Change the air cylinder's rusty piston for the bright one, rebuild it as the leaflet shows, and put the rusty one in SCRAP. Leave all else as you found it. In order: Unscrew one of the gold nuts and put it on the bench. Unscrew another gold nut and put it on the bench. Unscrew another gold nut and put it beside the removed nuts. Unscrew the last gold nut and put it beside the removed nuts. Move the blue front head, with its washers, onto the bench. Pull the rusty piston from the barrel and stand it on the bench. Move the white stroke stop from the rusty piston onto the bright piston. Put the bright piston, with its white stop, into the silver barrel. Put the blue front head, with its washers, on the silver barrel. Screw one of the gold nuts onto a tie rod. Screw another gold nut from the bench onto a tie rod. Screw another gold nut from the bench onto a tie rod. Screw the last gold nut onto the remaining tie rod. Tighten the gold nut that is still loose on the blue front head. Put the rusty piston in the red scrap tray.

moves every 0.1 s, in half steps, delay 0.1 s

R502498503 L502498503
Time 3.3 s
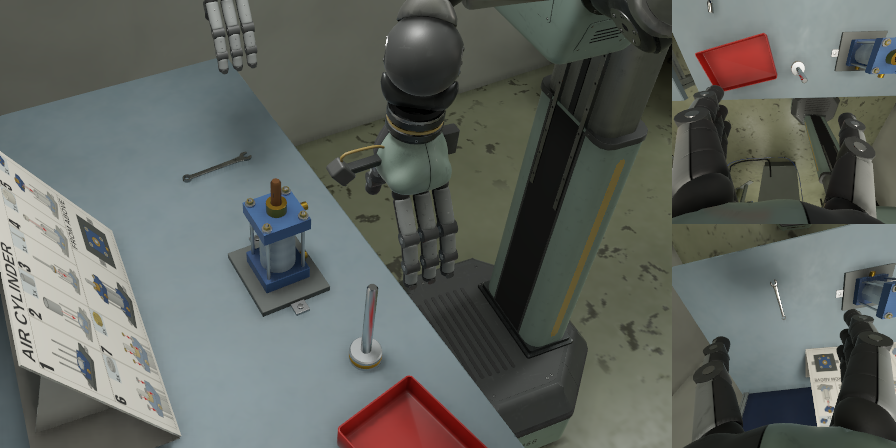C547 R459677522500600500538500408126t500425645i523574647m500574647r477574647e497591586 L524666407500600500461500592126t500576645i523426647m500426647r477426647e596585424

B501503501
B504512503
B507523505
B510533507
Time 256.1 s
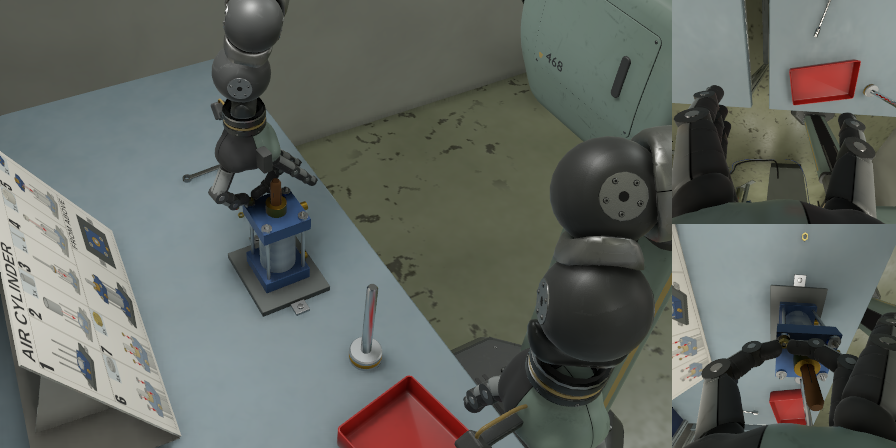C547 R473711463500600500580500560004t500489629i523600632m500510631r477599633e489616531 L548666333500600501452500588126t500576645i523426647m500426647r477426647e618585357

R502500502498406500500t500504497i500496503m500492496r500497502
R502500502498402500500t500505497i500494505m500492496r500499500
R502500502500402502500i500493505m500491495r500501499
R502500502500402502500
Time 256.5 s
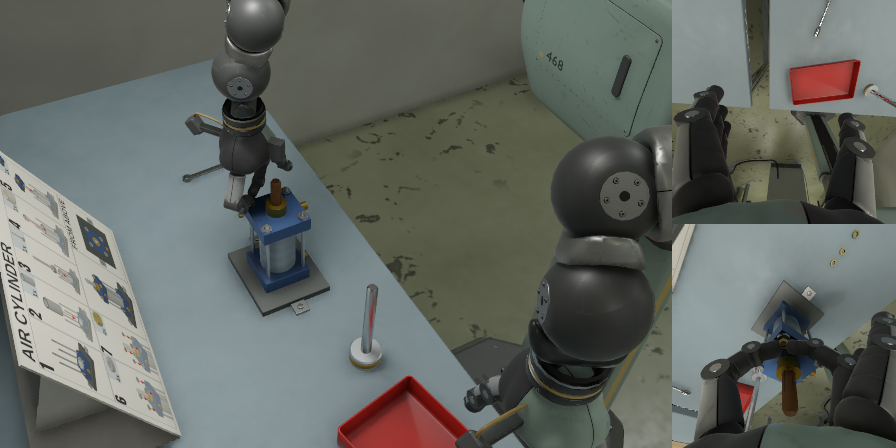C547 R473711463500600500526500597004t500488629i523595636m500510630r477591639e490612530 L548666333500600501452500588126t500576645i523426647m500426647r477426647e618584357

R502498502500402500500t500506496i500498501m500489494r500502499e507478485
R502500502500410500500t500507496i500497502r500501499
R502500502500444500500i500495503m500488493
Rr500499500
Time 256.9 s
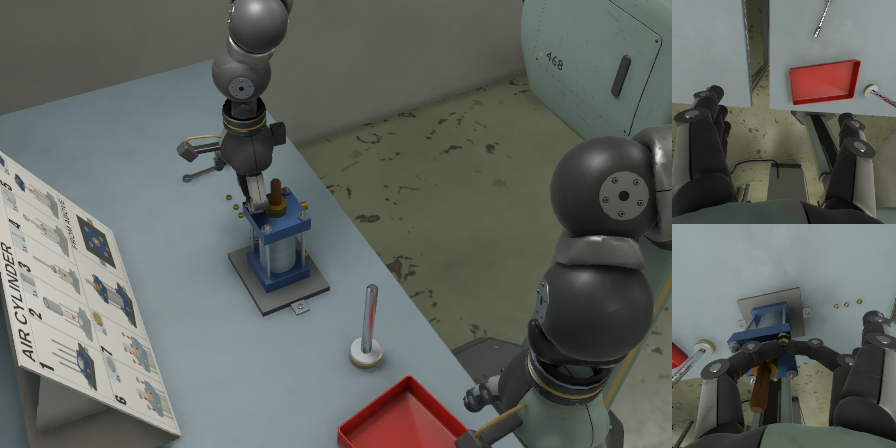C547 R473711463500600500456500590004t500488629i523590639m500510630r477590639e492608528 L548666333500600501452500588126t500576645i523426647m500426647r477426647e618584357

Ri500496502r500496503
Ri500496502r500494504
Rt500506497i500498501m500491495r500495503
Rt500502499i500501500m500497499r500501499
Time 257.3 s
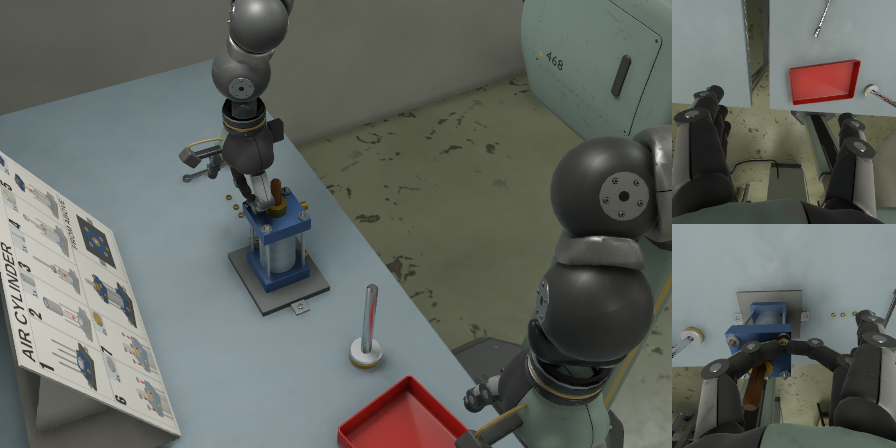C547 R473711463500600500448500585004t500488629i523584643m500510630r477587641e492607528 L548666333500600501452500588126t500576645i523426647m500426647r477426647e618584357

R502500500500510500500t500499500i500502499m500501500r500504497
R502500500500540500500
R502500500500572502500t500498500m500501500
R502498502500586502500m500501500
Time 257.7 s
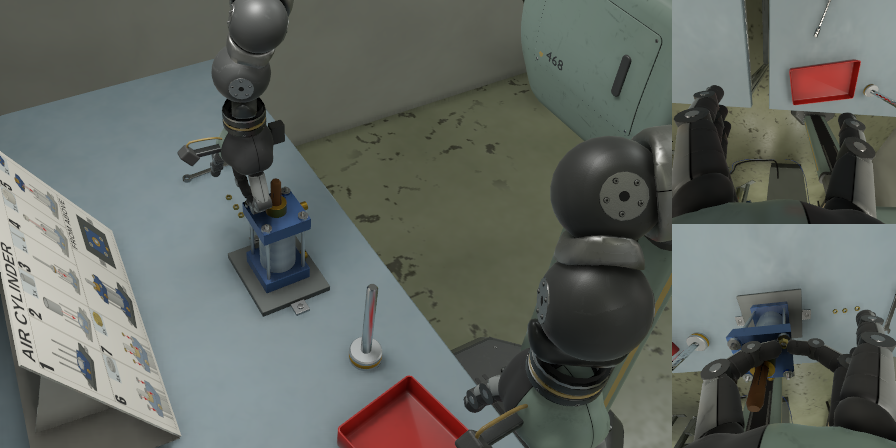C547 R473711463500600501460500592005t500488629i523585642m500511630r477588640e492608528 L548666333500600501452500588126t500576645i523426647m500426647r477426647e618584357

R502498502498588500500
R502500502498588500500e496516501
R502500502500588500500i500507496r500505496
R502498502500588500500
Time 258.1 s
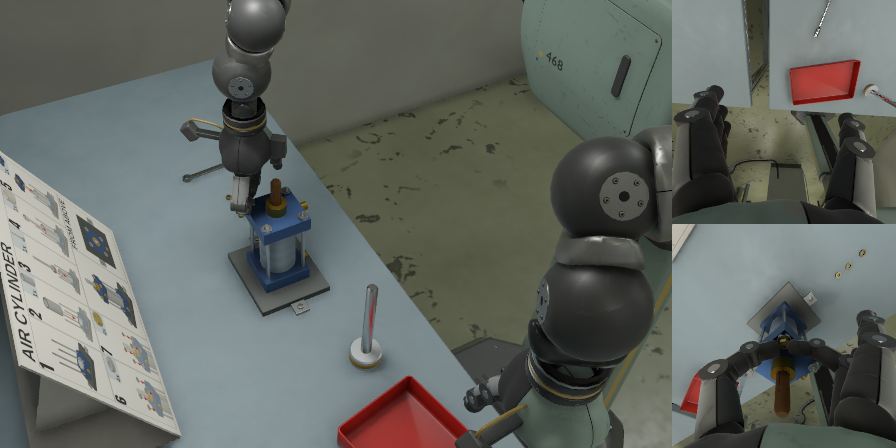C547 R473711463500600500525500597007t500486629i523585642m500512630r477589640e490612530 L548666333500600501452500588126t500576645i523426647m500426647r477426647e618584357

R502498502500588500500i500507495r500506496
R502498502500588500500i500506495r500506496
R502498502500582500500i500507494r500506495e502494492
R502498502500550500500i500508493r500506495
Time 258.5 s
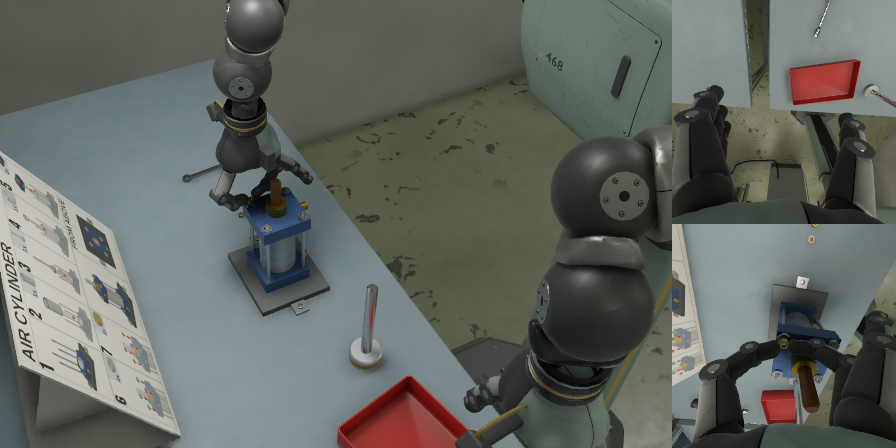C547 R473711463500600500580500560007t500486629i523593637m500512630r477596635e489616531 L548666333500600501452500588126t500576645i523426647m500426647r477426647e618584357

R502498500500518500500i500506495
Ri500504497
hold
Rt500502500i500502499m500498500r500501499
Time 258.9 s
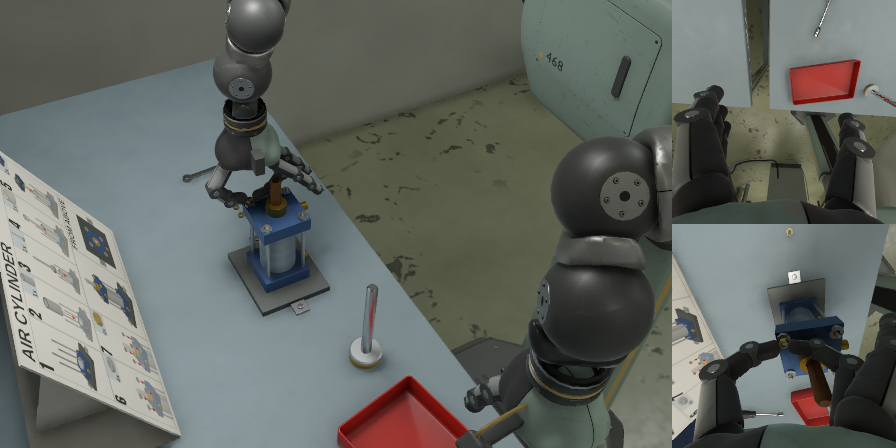C547 R473711463500600500592500540007t500486629i523602630m500512631r477601630e490614530 L548666333500600501452500588126t500576645i523426647m500426647r477426647e618584357

Rt500505500m500495500
R502498502m500500501
Rt500499500m500499500
Rt500502497i500499501m500494496r500499502
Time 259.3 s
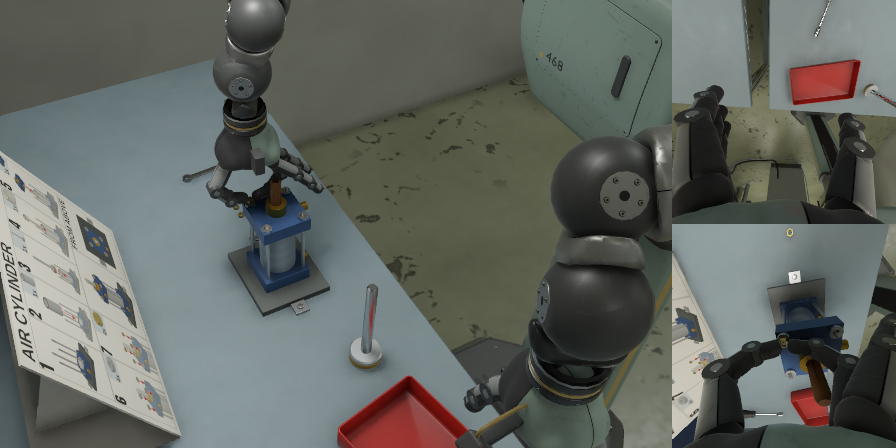C547 R473711463500600500592500540005t500488630i523602630m500512632r477602629e490614531 L548666333500600501452500588126t500576645i523426647m500426647r477426647e618584357

Ri500498502r500496503
R502500502500492500500t500503498i500497503r500494505
R502498502500454500500t500504498i500496503m500493497r500496504
R502498502500412500500i500496503m500493496r500499501e506478489
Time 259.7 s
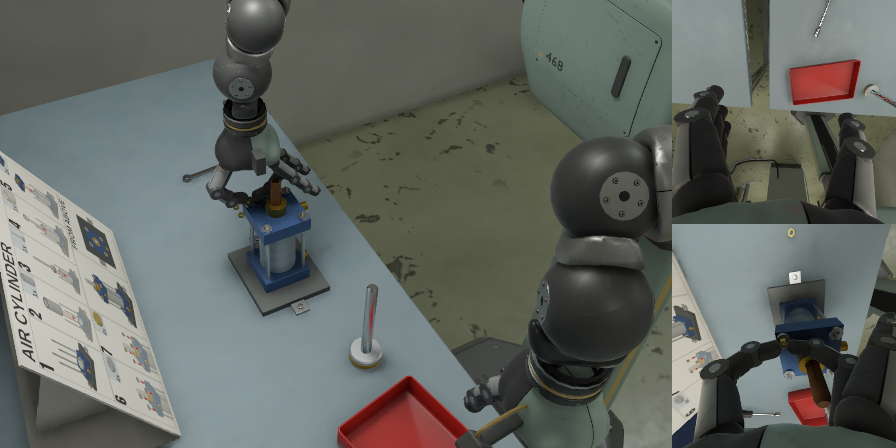C547 R473711463500600500589500547005t500488629i523599632m500511631r477595635e490614530 L548666333500600501452500588126t500576645i523426647m500426647r477426647e618584357

R502498502500392500500t500505498i500496503m500492496
R502498502500390500500t500505497i500494505m500491495r500498501
R500498502498390500500
R502498502498390500500t500506496i500495504m500489494r500497502
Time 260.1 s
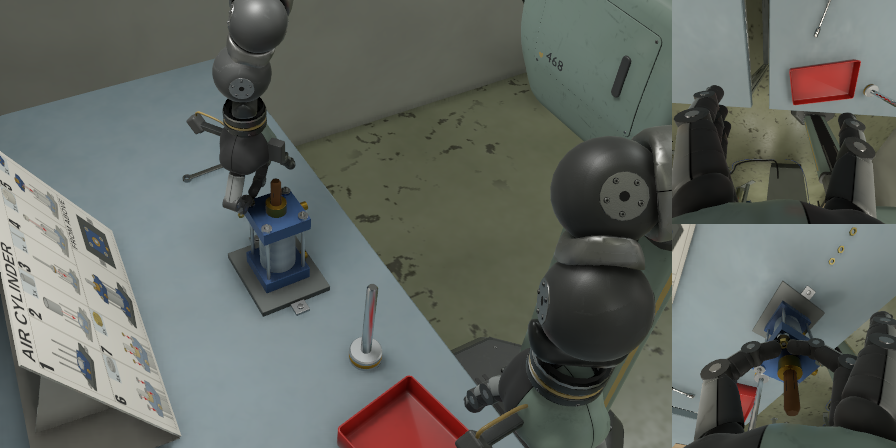C547 R473711463500600500528500596005t500488629i523594636m500511631r477594636e491610529 L548666333500600501452500588126t500576645i523426647m500426647r477426647e618584357

R502498502500392502500t500507496i500498501r500493504e502494492
R502498500500398502500m500488493
R502498500500438500500i500499500m500487493r500493504
R502498502500478500500i500501499r500493504
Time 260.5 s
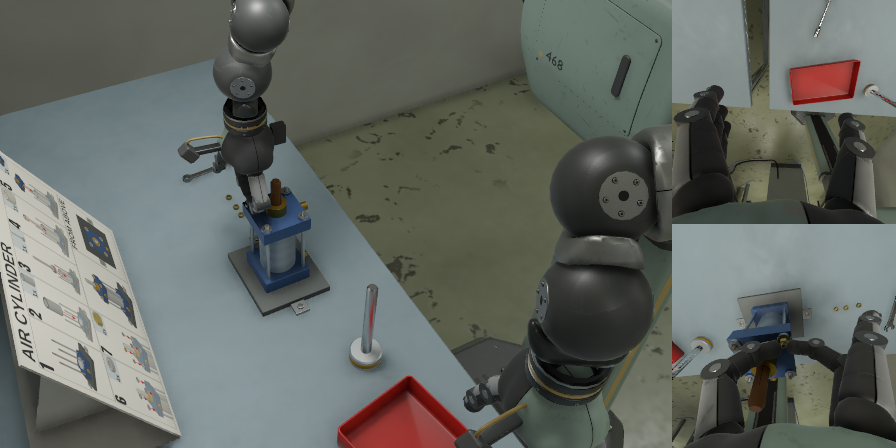C547 R473711463500600500454500589005t500488629i523587641m500511631r477588640e492607528 L548666333500600501452500588126t500576645i523426647m500426647r477426647e618584357

Rt500508495r500493504
Rr500493503
Rt500506496i500503498m500490494r500497502
R502500500500502500500t500502499i500502499m500496498r500502499
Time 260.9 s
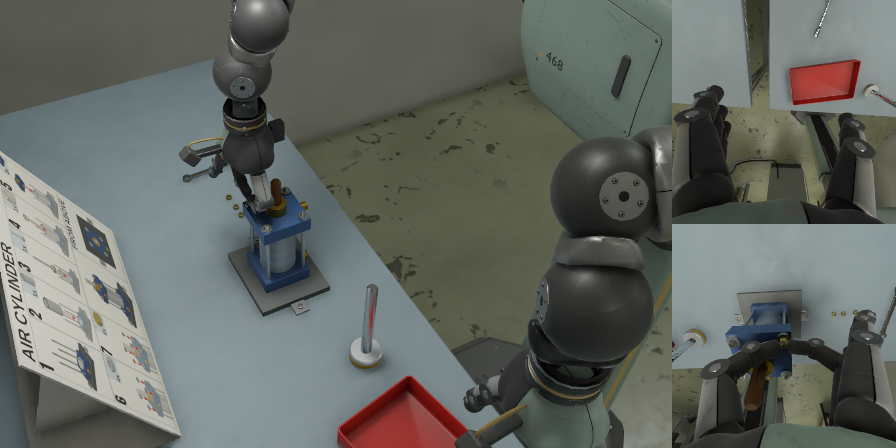C547 R473711463500600500450500587005t500488629i523585643m500511631r477580644e492607528 L548666333500600501452500588126t500576645i523426647m500426647r477426647e618584357

R502500500500510500500t500499500i500501500m500501500r500504498
R500500502500544500500
R502500502500578500500t500498500m500501500
R502500502500592500500m500501500
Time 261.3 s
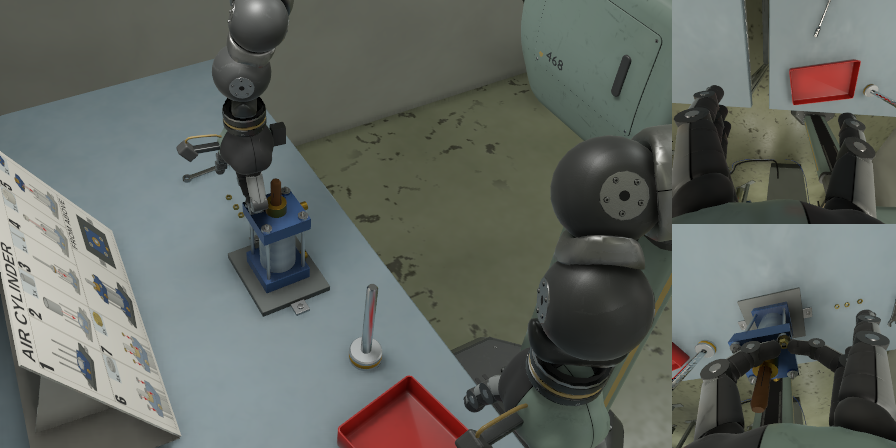C547 R473711463500600500472500596006t500487629i523585643m500511631r477583643e492608528 L548666333500600501452500588126t500576645i523426647m500426647r477426647e618584357

R502498502500594500500i500506496r500507496
R502498502500596500500
R502498502500596500500i500507495r500507496e496516501
R502498502500596500500i500506496r500506496
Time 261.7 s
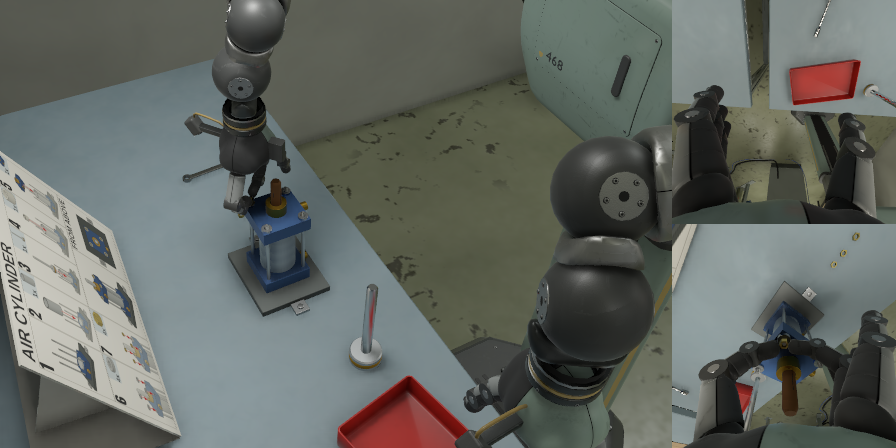C547 R473711463500600500542500591008t500486629i523590639m500512631r477589639e490613530 L548666333500600501452500588126t500576645i523426647m500426647r477426647e618584357

R502500502500588500500i500508494r500508494
R502500502500554500500i500508494r500509493
R502498502500518500500r500508494
Ri500504496
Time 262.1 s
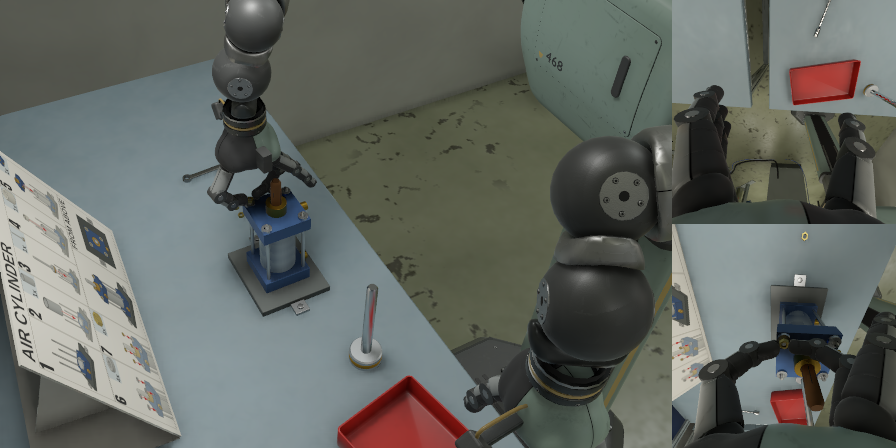C547 R473711463500600500582500558008t500486629i523598633m500512631r477598633e489616531 L548666333500600501452500588126t500576645i523426647m500426647r477426647e618584357

Ri500503497r500503498
Rt500502500i500503497m500498500r500501499
Rt500505500m500495500
Rm500495500
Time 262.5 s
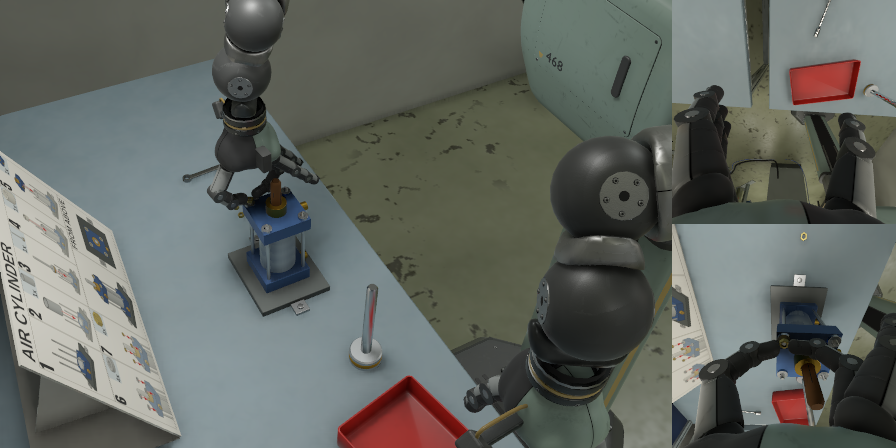C547 R473711463500600500582500558007t500487629i523602630m500511631r477601630e489616531 L548666333500600501452500588126t500576645i523426647m500426647r477426647e618584357

Rt500504500m500499500
R502500502500494500500t500501499m500496498
R502502502500458500500t500503497i500496504m500492495r500499500
R502502502500422500500t500506495i500494505m500487492r500496503e504484491
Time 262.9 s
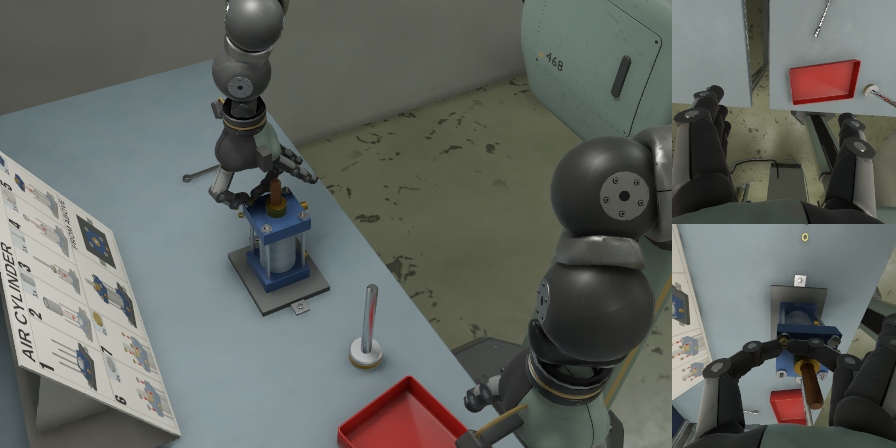C547 R473711463500600500578500563004t500489630i523603629m500510631r477600631e489615531 L548666333500600501452500588126t500576645i523426647m500426647r477426647e618584357

R502500502500404500500t500507495i500494505m500487492r500494505
R502500502500402500500i500494505r500495504
R502500502498402500500i500494505r500496502
R502500502498400500500i500493505r500497502
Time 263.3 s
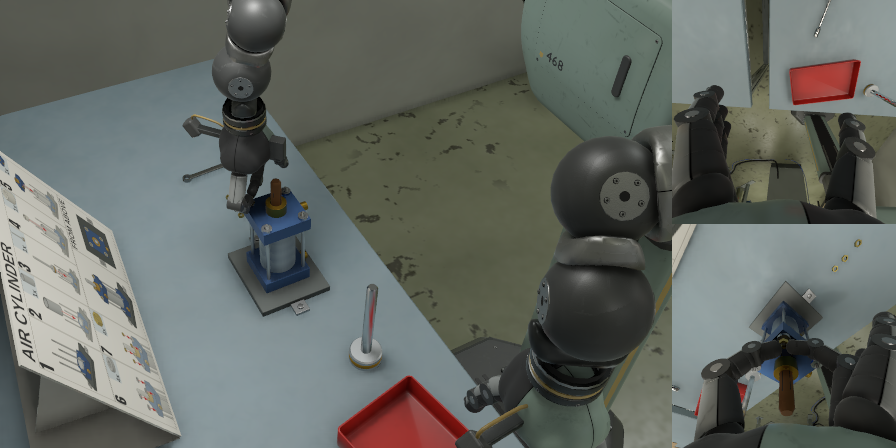C547 R473711463500600500517500598004t500488629i523596635m500510631r477592638e490612530 L548666333500600501452500588126t500576645i523426647m500426647r477426647e618584357

R502500502500402500500i500494504r500497502e507478485
R502500502500410502500r500494503
R502500502500444500500i500495503r500496503
Ri500495503m500487493r500497502
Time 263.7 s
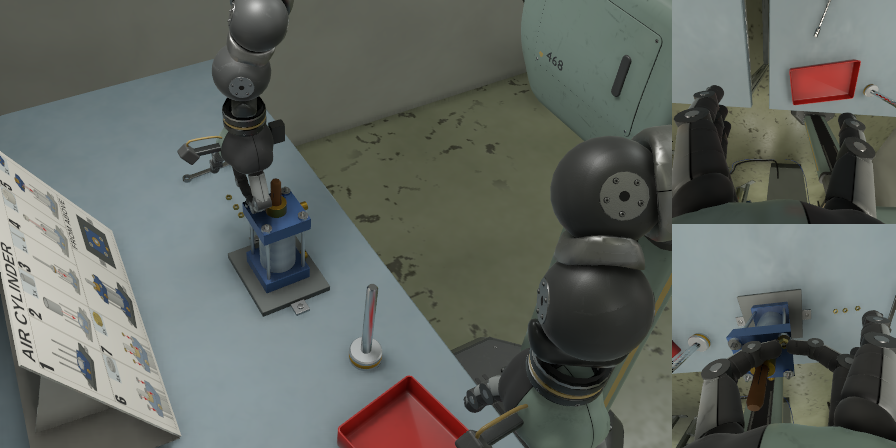C547 R473711463500600500451500587004t500488629i523589640m500510631r477586641e492607528 L548666333500600501452500588126t500576645i523426647m500426647r477426647e618584357

Ri500495503r500497501
Rr500501499
Rt500506497m500490495r500502499
Rt500502499i500501500m500496499r500502499
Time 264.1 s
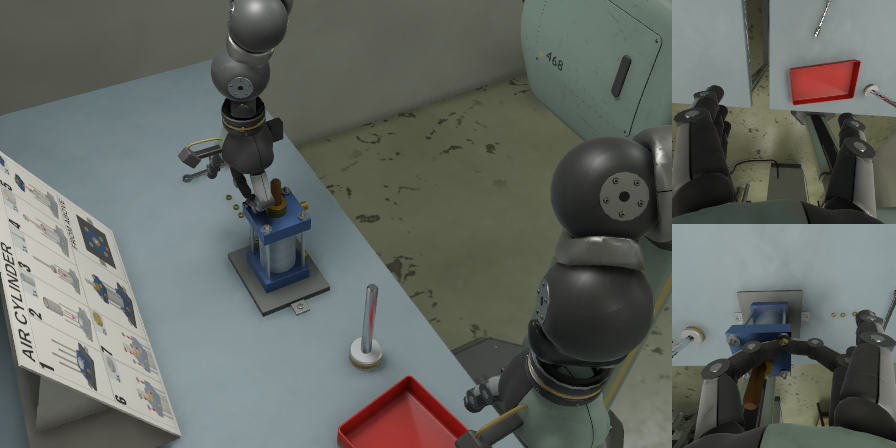C547 R473711463500600500448500585004t500488629i523584643m500510631r477585642e492607528 L548666333500600501452500588126t500576645i523426647m500426647r477426647e618584357

R502500502500512502500t500499500i500502499m500501500r500499501
R502500500500550500500i500501499
R502500500500590500500t500498500i500502498
R502500502500606500500i500503498m500502500
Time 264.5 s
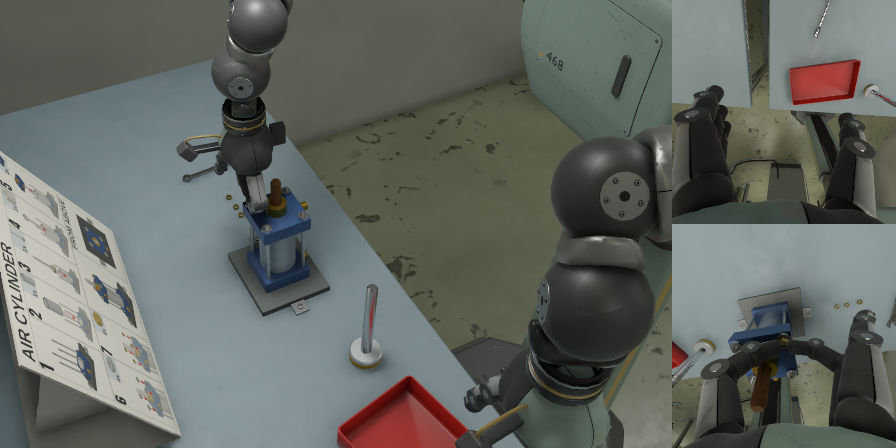C547 R473711463500600500471500596005t500488629i523583644m500511631r477586642e492608528 L548666333500600501452500588126t500576645i523426647m500426647r477426647e618584357

R504500503500610500500e493520503
R502500502500610500500
R502498502500608500500i500505497r500502498
R502498502500610500500i500511492r500509493
